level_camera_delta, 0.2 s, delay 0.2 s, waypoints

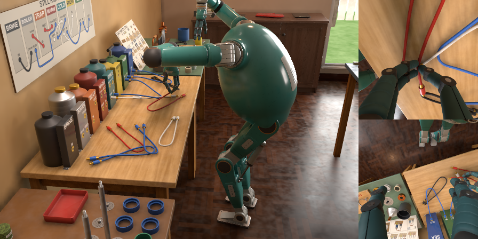R 119 520 2110, 0 100 0, -38 0 -93, 126, tips 0 -75 146, 12 74 147, -12 74 147. L -60 765 1867, -3 100 2, -88 -4 48, 0, tips 0 8 146, 12 -7 147, -12 -7 147. Base. Camera 821, -1 45 89, 100 2 0

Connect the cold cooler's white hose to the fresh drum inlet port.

R500500500500500500500 L554513542500446499500t500483491i500514493m500515493 B500500500
